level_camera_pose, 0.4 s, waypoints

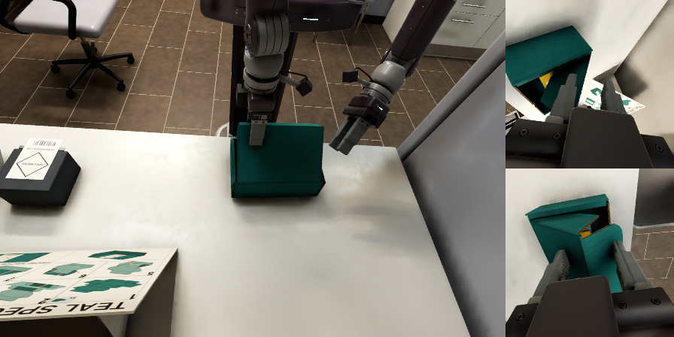R 51 457 422, 2 100 -4, -9 4 100, 63. L 256 465 393, -48 64 -60, 6 -65 -75, 36. Base. Camera 607, 8 83 56, 99 -10 0
R513614355502600496491504600063 L564616348452564440506435425036 B500500500

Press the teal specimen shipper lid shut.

R513614355502600496491504600066 L567613332461586466508466406060
